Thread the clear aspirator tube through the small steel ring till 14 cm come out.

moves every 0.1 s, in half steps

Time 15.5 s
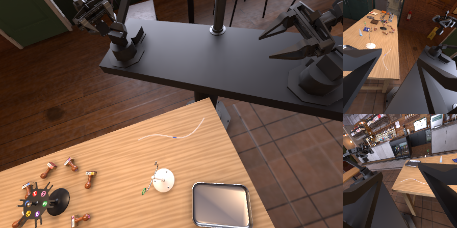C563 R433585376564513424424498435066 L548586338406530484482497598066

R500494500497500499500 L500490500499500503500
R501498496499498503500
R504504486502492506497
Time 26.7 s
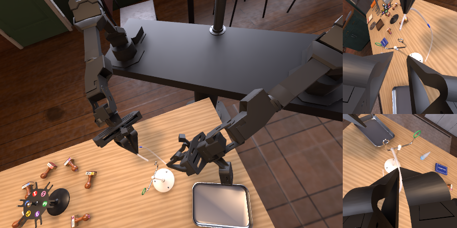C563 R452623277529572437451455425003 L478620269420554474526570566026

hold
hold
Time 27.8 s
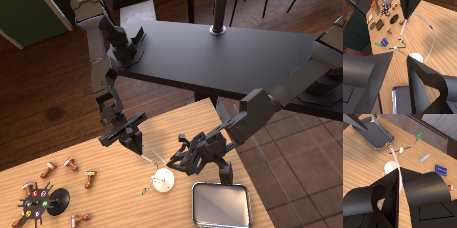C563 R456624276528569434449452429003 L478620269420554474526570566026

hold
hold
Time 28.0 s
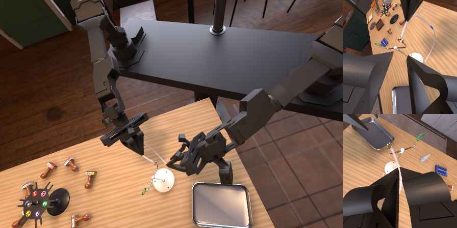C563 R456625276528569433448452429003 L478620269420554474526571566026

R504488501496500499500
hold
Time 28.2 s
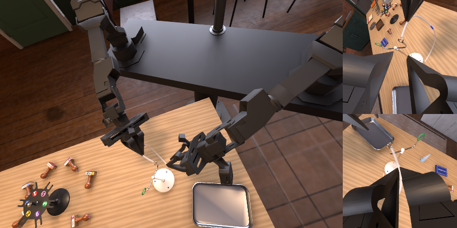C563 R456625276528569433448452429003 L478620269420554474526571566026

hold
hold
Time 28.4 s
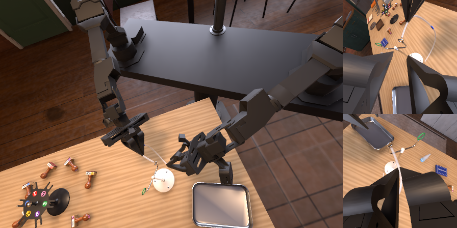C563 R456625276528569433448452429003 L478620269420554474526571566026

R506480498
R508476497
R509474497
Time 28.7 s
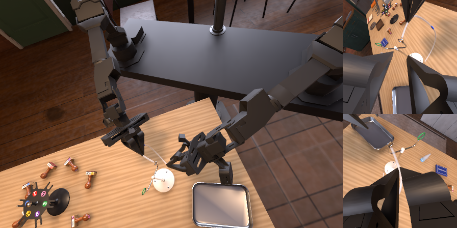C563 R456625276528569433448452429003 L478620269420554474526571566026

R513474495
R516476492 L493476498
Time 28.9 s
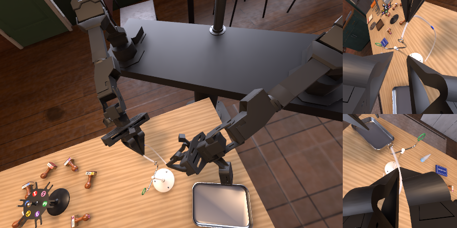C563 R457625276528569433448452429003 L478620269420553474526571566026

R519478489 L490476497
R521478486 L486478496495500504500
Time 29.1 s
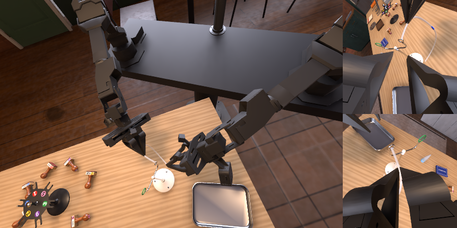C563 R458625276528569433448452429003 L478620269420553474526571566026

R523476486 L480480496495498504500
R523476486 L474482498
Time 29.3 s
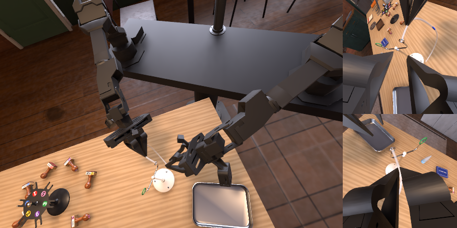C563 R459625275528569433448452429003 L477620268420554473526571566026

R523476488 L470482498495498504500
R521478488 L469482496
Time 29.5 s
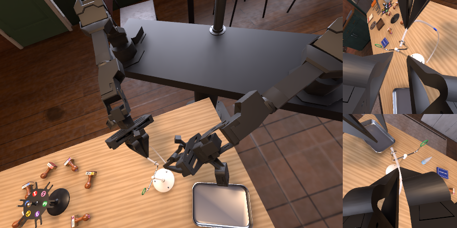C563 R461624274528569433448452429003 L475621268420553473525571566026

R522478490 L469482496495498504500
R521478488 L471482495
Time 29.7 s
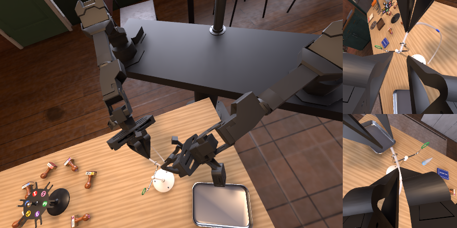C563 R462624273528569433448452429003 L473622268420553472525571566026

R523476488 L473480497495498504500
R521476488 L480478496
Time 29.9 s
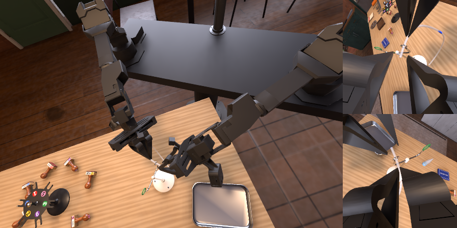C563 R463624272528569433448452429003 L472622267421553471524572566026

R518476492 L485476499
L489474499
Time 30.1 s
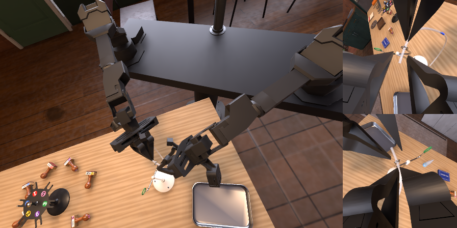C563 R465624272528569433448452429003 L471623267421553471524572565026

hold
R505476496
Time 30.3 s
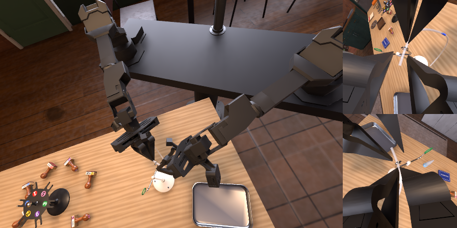C563 R465624272528569433448452429003 L470623267421553470524572565026

hold
L494474502498500505474
hold
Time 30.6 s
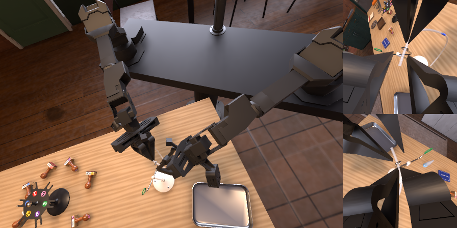C563 R465624272528569433448452429003 L470623267421553470524572565024

hold
hold
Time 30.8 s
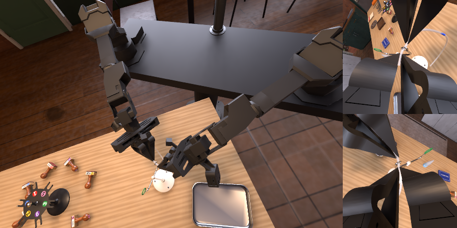C563 R465624272528569433449452429003 L470623267421553470524572565003

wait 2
R503476497495500498527
hold
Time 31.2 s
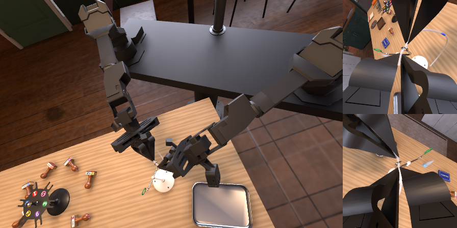C563 R465624272528569433449452429006 L470623267421553470524572565003

hold
hold
